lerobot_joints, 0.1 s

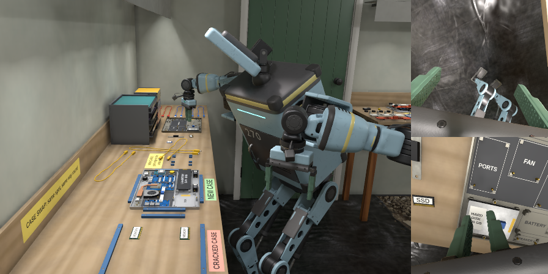R joints 112 133 -93 78 97 -82 -51, 14 -784 77, 0 0 -100, -9 -100 0, 22. L joints 137 90 -92 135 -80 100 -106, 334 389 153, 0 0 -100, 47 -88 0, 110. Torso joints 364. Base. Camera 1046 1083 591, -50 -82 -28, -85 52 1
{"right_j1.pos": 112.2, "right_j2.pos": 133.3, "right_j3.pos": -93.1, "right_j4.pos": 78.1, "right_j5.pos": 97.3, "right_j6.pos": -82.4, "right_j7.pos": -50.9, "right_grip.pos": 20, "left_j1.pos": 136.8, "left_j2.pos": 89.7, "left_j3.pos": -92.5, "left_j4.pos": 134.7, "left_j5.pos": -80.0, "left_j6.pos": 100.1, "left_j7.pos": -106.2, "left_grip.pos": 100, "t1.pos": 363.7, "forward.pos": 0.0, "left.pos": 0.0, "turn_left.pos": 0.0}

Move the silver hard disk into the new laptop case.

{"right_j1.pos": 113.0, "right_j2.pos": 133.2, "right_j3.pos": -93.5, "right_j4.pos": 74.2, "right_j5.pos": 97.2, "right_j6.pos": -82.9, "right_j7.pos": -45.7, "right_grip.pos": 20, "left_j1.pos": 136.9, "left_j2.pos": 89.7, "left_j3.pos": -92.4, "left_j4.pos": 134.7, "left_j5.pos": -79.9, "left_j6.pos": 100.2, "left_j7.pos": -106.1, "left_grip.pos": 100, "t1.pos": 362.9, "forward.pos": 0.1, "left.pos": -0.3, "turn_left.pos": 0.0}
